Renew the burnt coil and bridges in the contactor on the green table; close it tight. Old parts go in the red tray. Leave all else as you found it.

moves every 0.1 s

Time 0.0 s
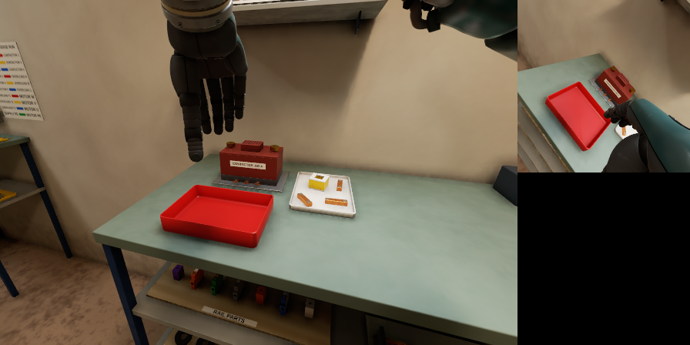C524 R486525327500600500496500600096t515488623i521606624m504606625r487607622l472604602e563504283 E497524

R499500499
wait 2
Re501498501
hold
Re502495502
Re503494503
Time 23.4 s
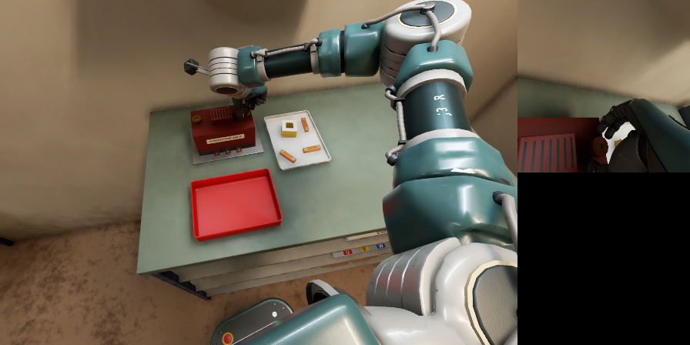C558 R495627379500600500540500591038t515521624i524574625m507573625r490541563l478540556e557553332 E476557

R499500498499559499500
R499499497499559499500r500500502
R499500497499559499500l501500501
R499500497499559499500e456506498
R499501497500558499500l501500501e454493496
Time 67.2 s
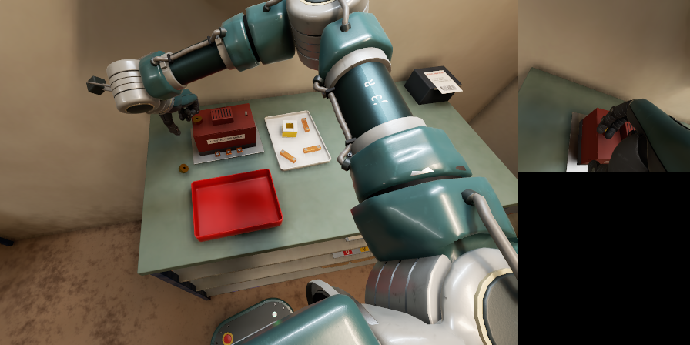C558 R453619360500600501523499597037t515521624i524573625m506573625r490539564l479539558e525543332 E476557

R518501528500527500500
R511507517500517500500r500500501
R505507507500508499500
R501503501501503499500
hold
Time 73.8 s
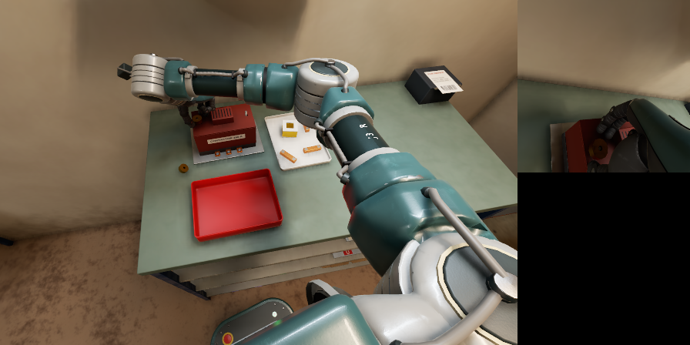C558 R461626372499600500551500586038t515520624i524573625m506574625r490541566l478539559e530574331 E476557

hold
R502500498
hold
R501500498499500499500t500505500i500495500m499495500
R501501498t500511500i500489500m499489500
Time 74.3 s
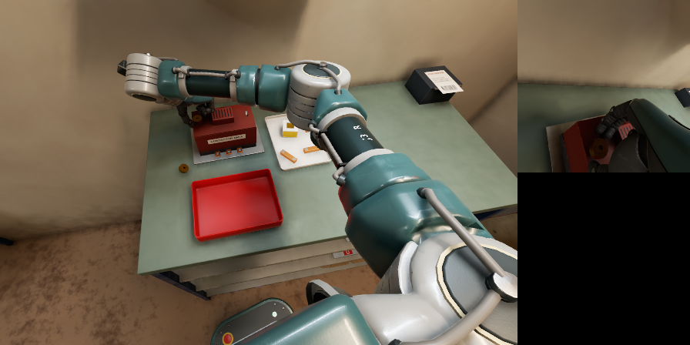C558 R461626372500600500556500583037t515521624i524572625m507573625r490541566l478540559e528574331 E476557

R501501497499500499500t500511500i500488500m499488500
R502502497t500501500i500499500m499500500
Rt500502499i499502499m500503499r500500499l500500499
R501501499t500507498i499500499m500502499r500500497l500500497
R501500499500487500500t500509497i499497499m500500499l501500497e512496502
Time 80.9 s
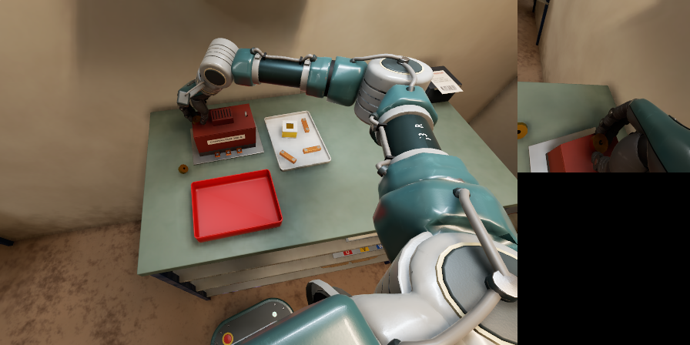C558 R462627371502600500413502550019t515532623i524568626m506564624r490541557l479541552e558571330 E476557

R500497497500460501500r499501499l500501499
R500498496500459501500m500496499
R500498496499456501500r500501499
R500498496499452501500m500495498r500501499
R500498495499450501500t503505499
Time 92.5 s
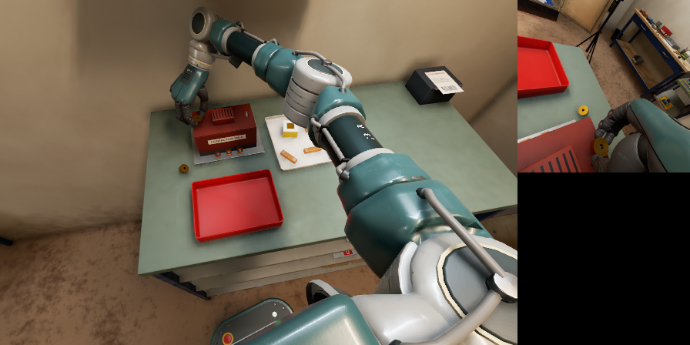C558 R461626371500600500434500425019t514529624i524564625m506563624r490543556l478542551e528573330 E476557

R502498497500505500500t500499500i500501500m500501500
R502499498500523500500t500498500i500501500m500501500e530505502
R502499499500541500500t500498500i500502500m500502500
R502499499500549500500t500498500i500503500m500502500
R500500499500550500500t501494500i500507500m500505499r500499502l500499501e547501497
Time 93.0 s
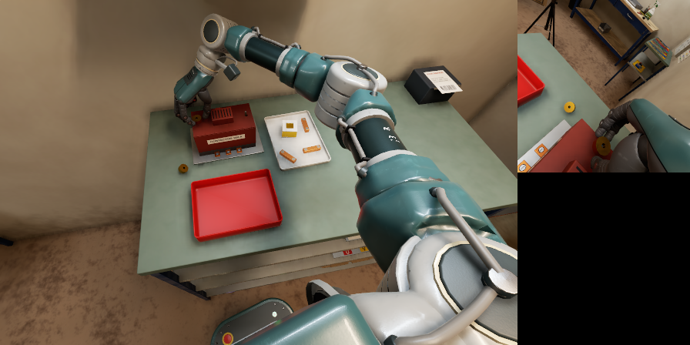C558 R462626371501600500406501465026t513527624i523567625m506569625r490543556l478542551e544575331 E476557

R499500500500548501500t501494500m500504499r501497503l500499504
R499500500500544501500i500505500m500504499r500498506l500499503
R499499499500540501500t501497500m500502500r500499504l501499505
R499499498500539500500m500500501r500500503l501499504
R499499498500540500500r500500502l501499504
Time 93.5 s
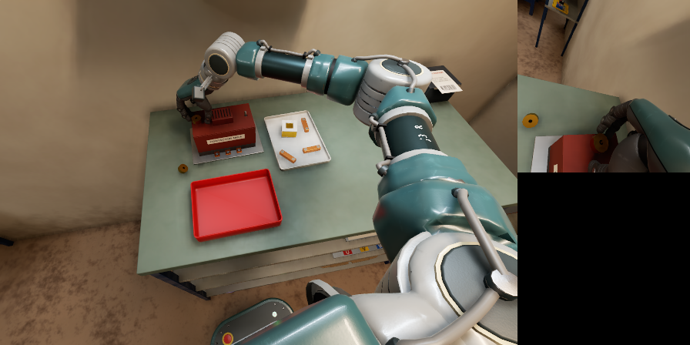C558 R461626371501600499406501535038t514521624i524573625m506574624r490540562l478540556e558572330 E476557

R499500498500541500500r500500502
R499500499500544500500r500500502
R499500499500549499500r500500502l500500501
R499500499500553499500r500500502
R499500499500557499500
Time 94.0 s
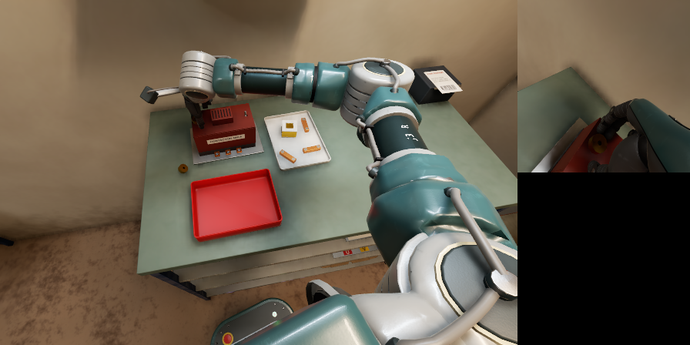C558 R461626371500600499462501592038t515520624i524573625m506573625r490540565l479539559e550574331 E476557

R500501499500559499500
R500500499500559499500e445508498
R500500498500550498500
R500500497499528498500
R501501497499510499500
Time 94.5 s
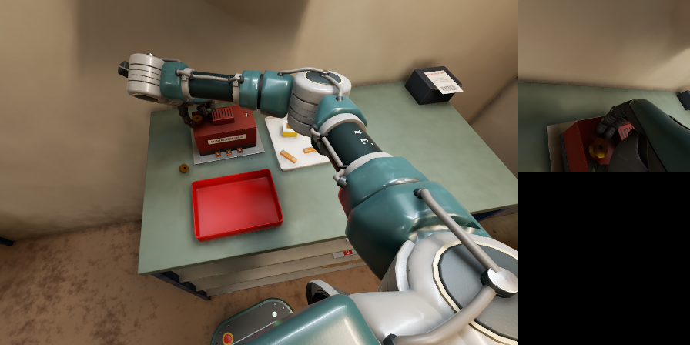C558 R462626372500600500555500584039t515520624i524573625m507575626r490540566l479539559e529577330 E476557

hold
hold
R502501496499500499500t500504500i500496500m499494499
Rt500509500i500490500m499489499
Rt500511500i500488500m498487499
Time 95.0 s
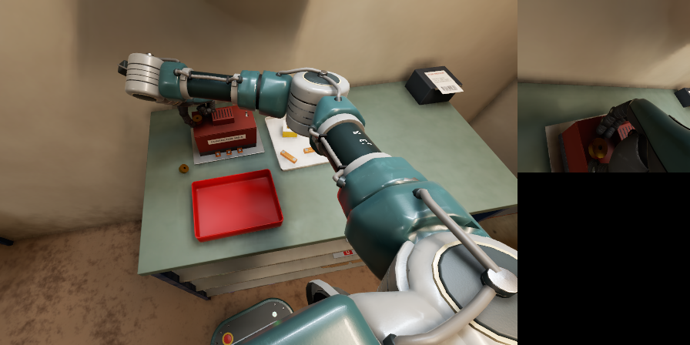C558 R462626372500600500556500583033t515523624i524569625m508573626r490540566l479539559e528577330 E476557

R501501496499501499500t500510500i500495500m498487500
Rt500497500i500495500m499496500
R500501499500496500500t500501499i500497499m500501500
R501501500500476500500t500505498i499495499m500501499r500500499l500500499
R500500498499455500500t501512497i499495498m500498498r500500497l501500497e541492505
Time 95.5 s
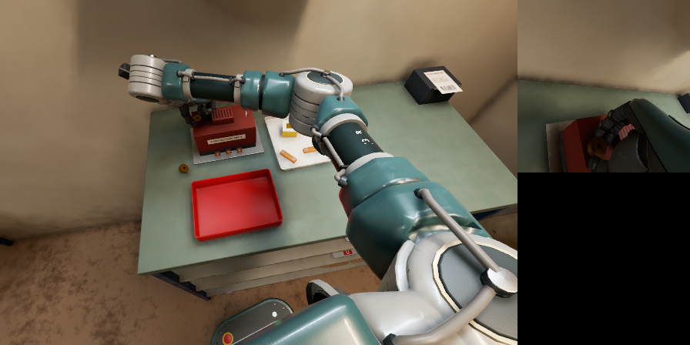C558 R462626372500600500551500586022t515526624i524563626m506562625r490540566l479539559e532577331 E476557

R500499498499444501500t500513497i499495498
R500499498500441501500t500511498i499493498m500497499r500500497
R499499497500441501500t500508498i499491498r500500497l501500498e545493497
R499499497500443501500i498489497l500500498e537487497
R499498497500449501500i498489497m500497499r500500497l500500498
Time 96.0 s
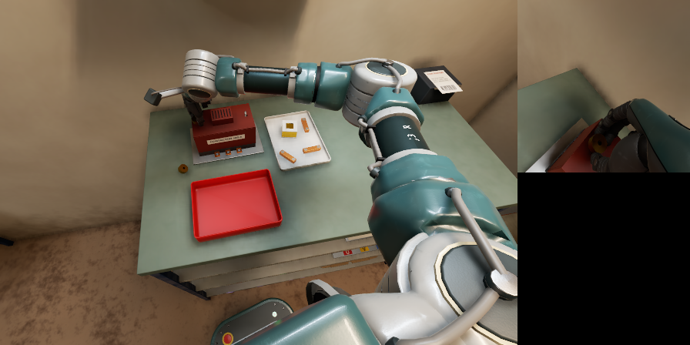C558 R461626371501600499445501584018t515531623i524567626m506561624r490540561l479539555e555572330 E476557

R499498496499455501500i498490498r500500497l500500498
R499498496499458501500l500501498
R499498495499460501500t501505499r500501498l500501498
R499498495500460501500i499487496l500501498
R499499495499459501500m500495498r500501499
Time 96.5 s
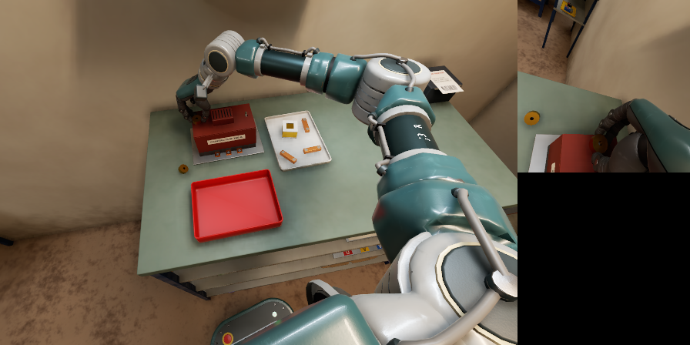C558 R462626371502600500403501523018t514532623i524567626m506563625r490540558l479540552e557572329 E476557

R500498495499456501500r500501499l500501499
R500498494499453501500t503505499i498489497m500494498l500501499
R501498494499450501500t504505499r499501499
R501498494499448500500m500494497r499501499
R501498494499455500500
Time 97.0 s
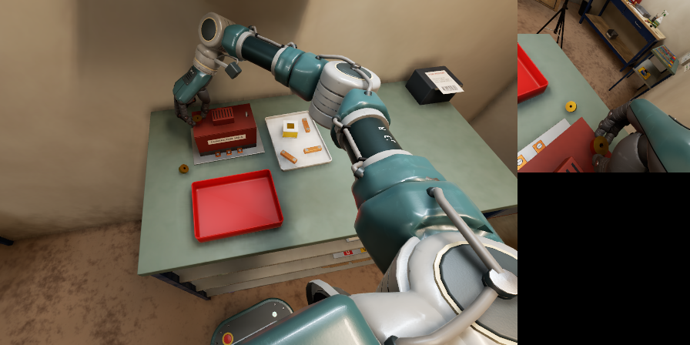C558 R461626371501600500419501441018t513530624i523564626m506562625r490542556l478541551e536574331 E476557

R502497494499475500500
R503497495499492500500t506509498i499493498m500496498r500501499
R503498496
hold
Rt504506499i500497499m500497499
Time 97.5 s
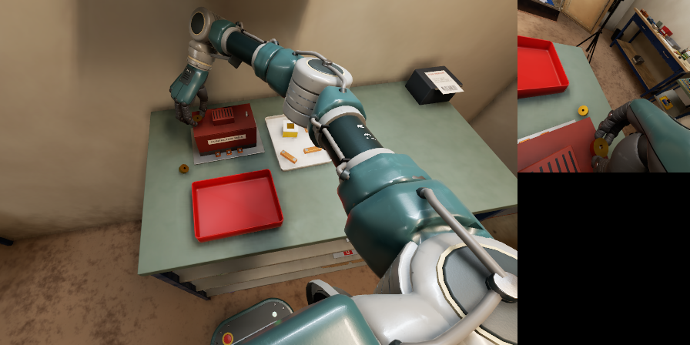C558 R461626371500600500434500425019t513528624i523563625m506561624r490543556l478542551e528573330 E476557

Rt501501500i500499500m500499500
R503498497499507499500t500499500i500501500m500501500
R503499497499525499500t500498500i500501500m500501500e531505502
R502500498500542499500t500498500i500502500m500502500
R502500498500549500500t500497500i500503500m500501499
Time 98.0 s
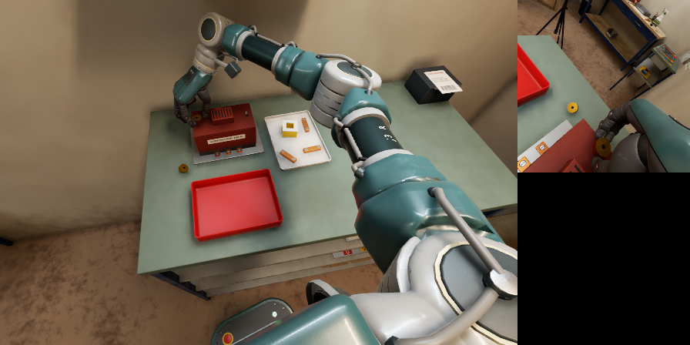C558 R462626371502600500409501458025t512526624i523565626m506567625r490543556l478542551e540574332 E476557

R501500499500550500500t501493500i500509500m500505499r500499502l500499502e548500496
R499500500500548500500t502495500m500506499r500498506l500499503
R499500500500545500500m501505500r500499505l501497504
R499500499500542500500t502498500r500499503l501499505
R499499498500541500500m500500501r500500502
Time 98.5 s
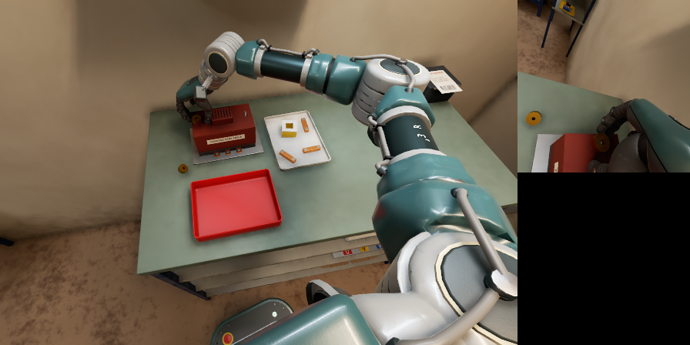C558 R462626371502600499407502538038t514521624i523573626m507575625r490541561l479539556e557572330 E476557

R499499498500541500500r500500502l500500503e503501499
R499499498500541500500r500500502
R499500499501544500500r500500502l500500502
R499501499501549499500r500500502
R499500499500554499500r500500502e465506504
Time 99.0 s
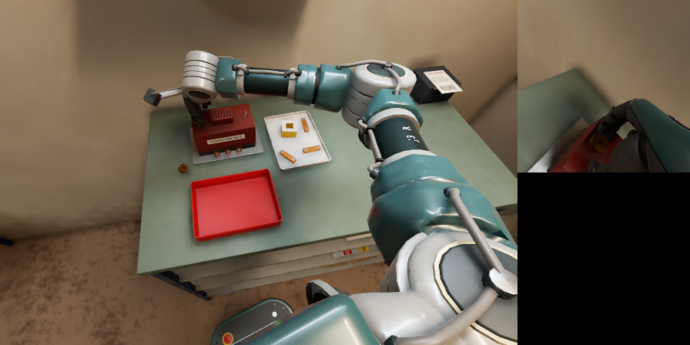C558 R461626371500600499465501594038t515520624i523573626m506573625r490541564l478539559e553574331 E476557

R499500499500557499500r500500502
R499500499501559499500
R500500499500559498500e444505498
R500500498500546498500
R500499497500524499500
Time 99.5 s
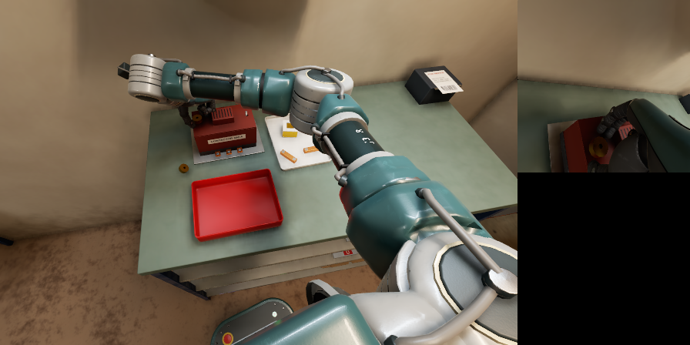C558 R462626372500600500550500586039t515520624i523573626m507574626r490541566l478539559e530577331 E476557

R502500497
hold
Rm498497499
Rt500505500i500494499m498493499
R502500497499501499500t500510501i500488500m498488500
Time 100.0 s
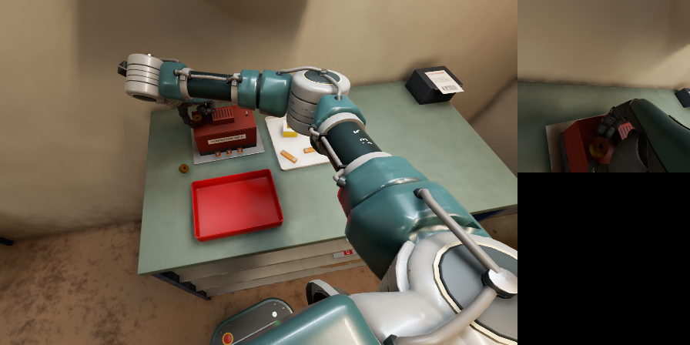C558 R462626371500600500555500583035t515522624i523570625m508574625r490541566l478539559e529577330 E476557

Rt500511500i500488500m498487500
R502500497499501499500t500509500i500495500m498487499
Rt500498499i500499499
Rt500505498i500495498m500500499
R500500500499487500500t500510497i499493498m500499499r500500498l501500498
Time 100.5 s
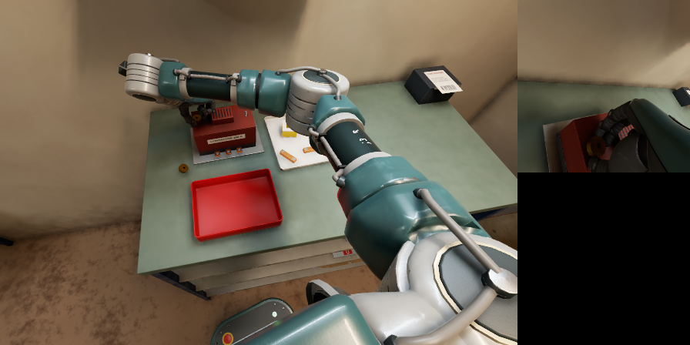C558 R462626371501600499555500584021t515526624i524564625m506561625r490541566l478539559e528577330 E476557

R500499499499464500500i499495499m500500499r500500497
R500499499500448501500t501508499l501500497e548493504
R500499498500442501500t501506499m500501500r500500497
R499498498499441501500t501507499i499494499r500500497l500500498
R498499497499442501500i499492498m500499500l500500498e541493496
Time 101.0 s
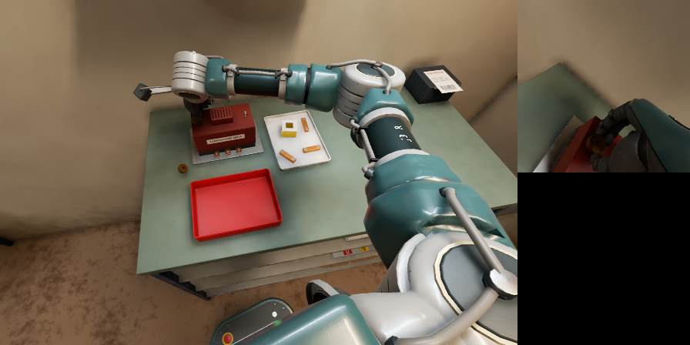C558 R462626372502600499473502596018t515531624i524566626m506561624r490541562l479539556e549574331 E476557

R498499496500446502500t501506498i499489497r500500497l500501498e531488497
R498499495500452502500t501506498m500498499l501501498e520489498
R499498495499457501500t501506498m500498499r500501497l500501498
R499498495499459501500l500501498
R499498495499459501500r500501498
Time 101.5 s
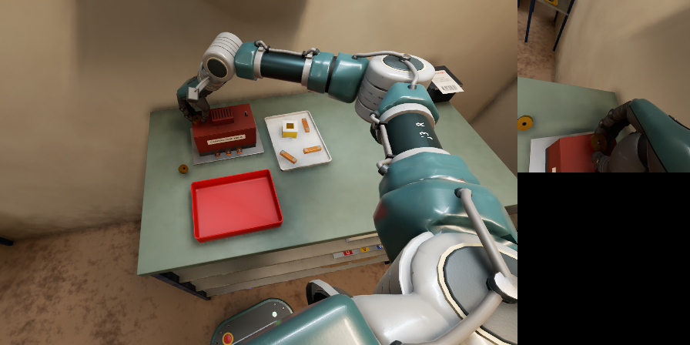C558 R462626371502600500407502536016t514533623i524568626m506561624r490541558l478541552e558570329 E476557

R499498494499460501500t502505499l500501498
R499498494499458501500t503505499i498487497r499501499
R500498494499454501500i498486496
R500498493498451501500m500496498r499501499
R501498493498449500500t504505499r500501499
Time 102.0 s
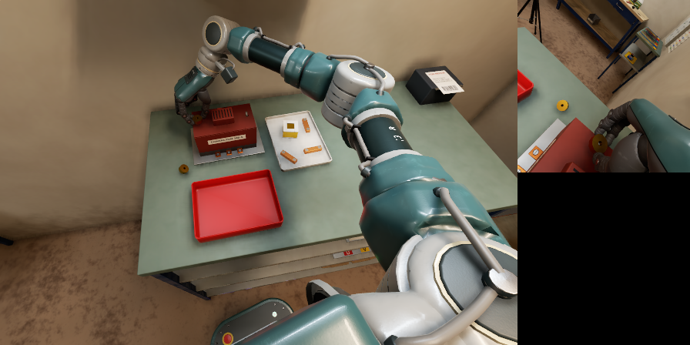C558 R462626371501600500409501458016t513532623i524566626m505561624r490542556l478542551e545574330 E476557

R501498493499450500500t505505499m501497499
R502497493499464500500t506506499
R503497493499483500500m501496499
Rt507508498i498490497m500498499
hold
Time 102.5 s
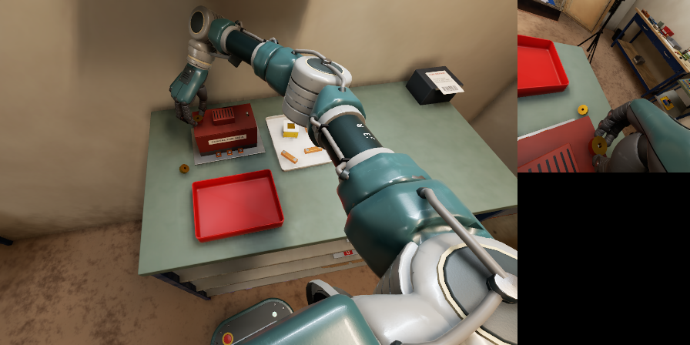C558 R461626371500600500434500425017t512530624i524564626m505560624r490543556l478542551e528572330 E476557

R505498495t508509498
Rt508508498i499491497
Rt504503499i500496499m500499499
Rt500499500i500501500m501500500
R504498496499514499500m500501500
R504499496499533499500t500499500i499502500m500501500e540507503
R503500498499544500500t500498500i500502500m500501499
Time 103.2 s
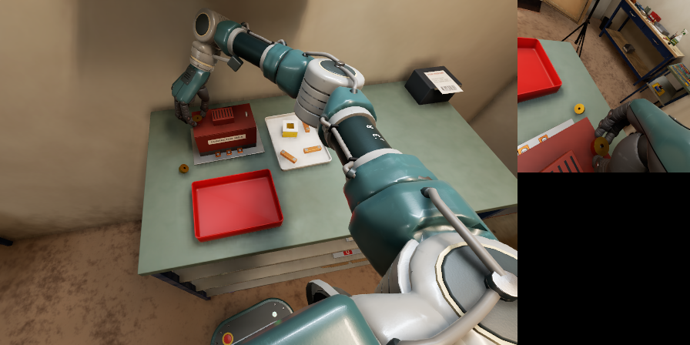C558 R462625371502600500420501440022t512529624i524566626m505565626r490543556l478542551e536574331 E476557

R502500499499548500500t500496500i500504500m500501499
R500501500500550499500t502492500i500508499m501505498r500498504l500498504
R499501499500547500500m501505498r500499504l500499503
R499500498500544500500t503495501m501505499r500498507l501498506e525489498
R499499498500542500500i500501500m501502500e515491499
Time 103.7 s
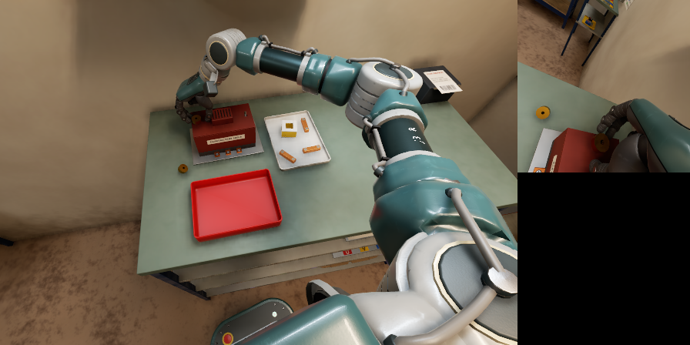C558 R462626371502600499402502521037t514522624i524575625m506574624r490541560l478540554e556573330 E476557

R499499498500541500500i500499500m500500501r500500504l500500503
R499500498500540500500m500499501r500500502l500500502
R499500499501541500500r500500502l500500502
R499500499501546499500l501499502
R499500498500551499500r500500502
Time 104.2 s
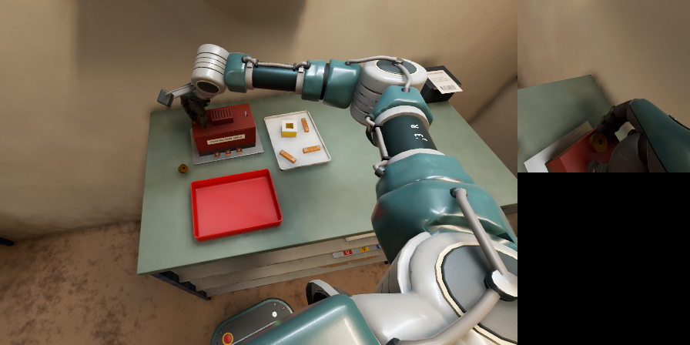C558 R462626371501600499444502583039t515520625i524574625m506574625r490540565l478539559e555572330 E476557

R499500499500555499500
R499501499501558499500
R500500499501560498500e446506500
R500500498500558498500
R500499497500540499500
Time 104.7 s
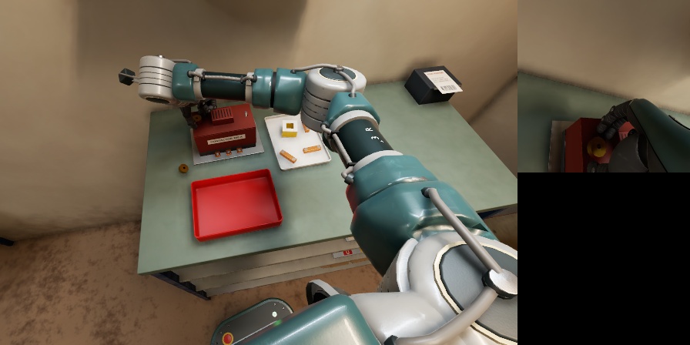C558 R462626372500600499543500590039t515520625i524574625m506574625r490540566l479539559e532577331 E476557

R500500497500517499500
hold
Rm499497499
Rt500503499i500499500
Rt500509499i500493500m498492499
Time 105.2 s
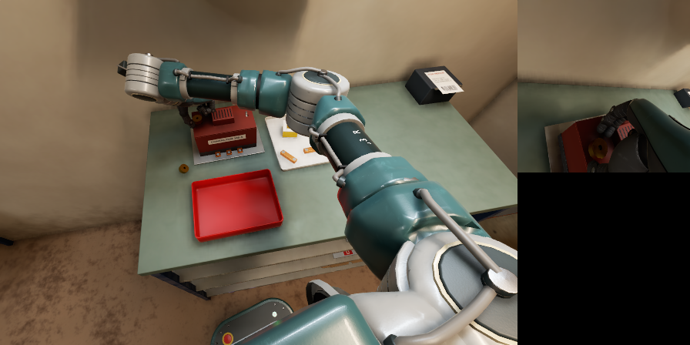C558 R462626371500600500555500583039t515521625i524574625m508575625r490540566l479539559e528577330 E476557

Rt500513500i500489500m498488500
R501500496499501500500i500489500m498488500
Rt500498500i500495500m498488500
Ri499500500
R500501499499499500500t500507498i499497499m500500499r500500499
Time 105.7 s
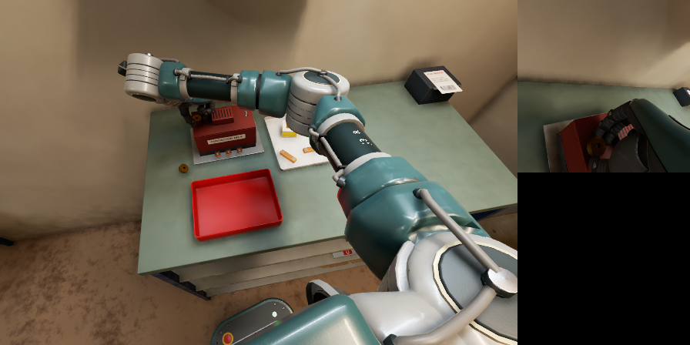C558 R462626371500600500556500583023t515525625i524564626m506562626r490540566l479539559e528577330 E476557

R499500499499481500500t501514497i499496498m500499498r500500497l500501498
R499499499500458500500t501513498i500496499m500500499l501500497e538492505
R501498498500445501500t501509498i500495499r500500497
R501498498500441501500t501509498i499494499m500499500r500500497l501500498
R500499498500441501500t500509498i499491498m500497499r500500497l500500498e548493497
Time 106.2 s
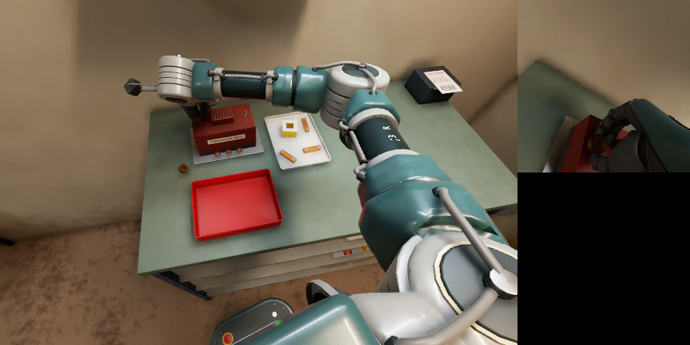C558 R462626371501600499488501599018t516531624i524566626m506562625r490540563l479539556e546575331 E476557

R499498497500442501500t500509497i498490497r500500497l500500498
R499498497500448502500t500509498i499489497r500500497l500500498e529488497
R499498496499454502500i499490497l500501498
R499497496499457501500r500501497l500501498
R499498495500459501500m500496498l500501498
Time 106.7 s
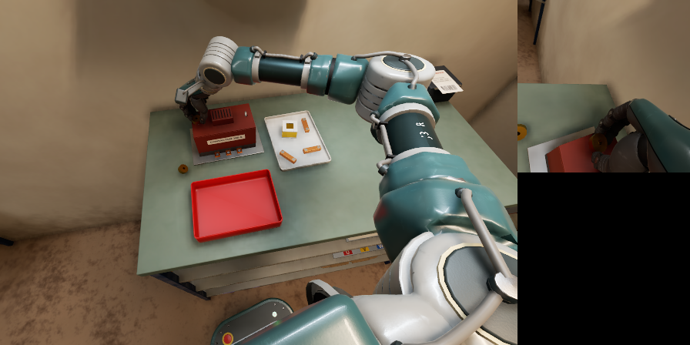C558 R462626371502600499419502558017t515533624i524567626m506563625r490540559l479540553e558570329 E476557

R499498494500460502500i498488497
R500497494499460502500
R500497494499456501500t503507498m500494498r499501499l500501499
R500497494499452501500
R500497493499449501500
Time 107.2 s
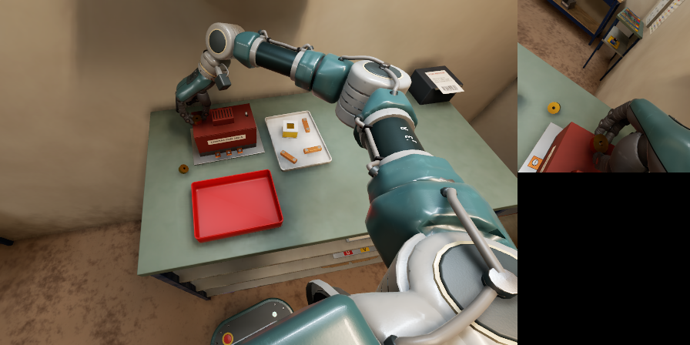C558 R462626371501600500401501487017t513533624i524567626m506565625r490542557l478541551e549574330 E476557

R501498493499447501500t505508498r500502499
R502497493499452500500
R502497494499472500500
R503497494499490500500t508511497
hold
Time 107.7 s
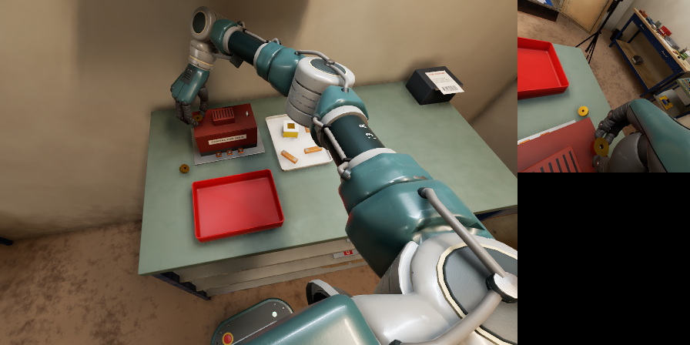C558 R462625370500600499434499425018t511530625i524563625m506563625r490543556l478541551e529573330 E476557

hold
R503498496t506508498i499496498m500497498
R503498496500503499500t501502500i500499500m500499500
R503498496500520499500t500499500i500501500m500501500
R502499497500539499500t500498500i500501500m500501500e548507501
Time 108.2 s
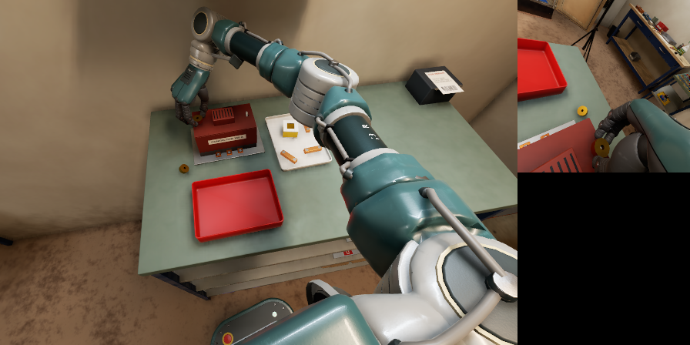C558 R462625370501600499426500433021t511528625i524564625m505564626r490543556l478541551e534574331 E476557

R502499498500549499500t501498500i500502500m500501500
R501500499500551499500t500497500i500503500m500500499
R499501500500549500500t501494500i500507500m500502499r500499502l500499501
R499501501500545500500t502493500i500509500m501505498r500498506l501497503
R500500500500543500500t503495500i500508500r500499504l501498505
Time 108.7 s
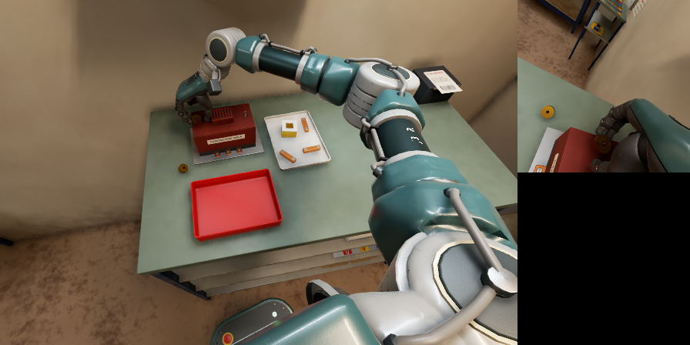C558 R462626371502600499401502513034t512523625i524571625m506572625r490542558l478540552e555574330 E476557

R499499498500541500500i500504500r500498506
R499499497500541500500t502499500i500499500m500500501r500499505l500500502
R499500498500541500500i500498500m500499501r500498503l500501503
R499500499501544500500r500500502
R499500499500548499500m500499500r500500502l500500503
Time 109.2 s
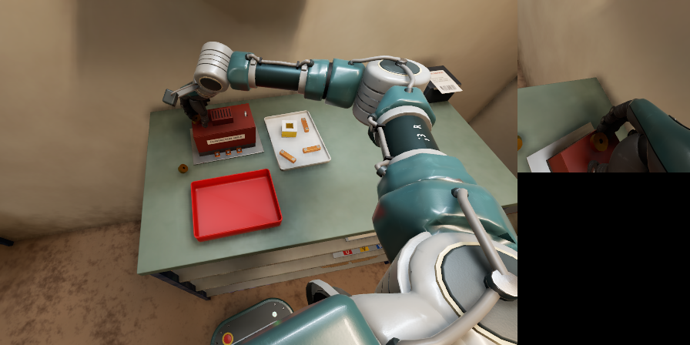C558 R462626371501600499437501578038t515520625i524573625m506574626r490540564l478540558e556572330 E476557

R498500499500553499500
R498500499500557499500
R499500499500559498500e450507501
R499500499500559498500
R499500498501550498500
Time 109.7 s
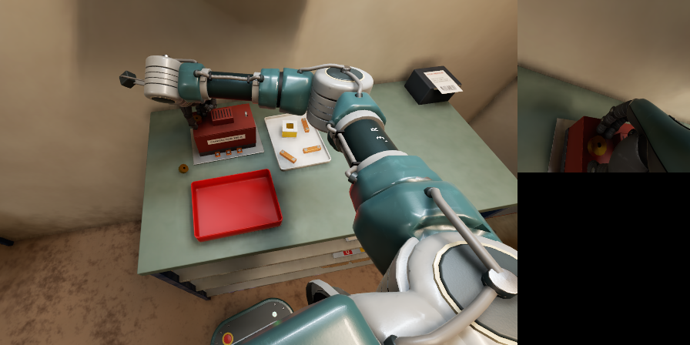C558 R462626371499600499534501594038t515520625i524573625m506574626r490540566l478539559e535577331 E476557

R500500497500528498500
hold
hold
Rm499501500
Rt500505500i500495500m499496500
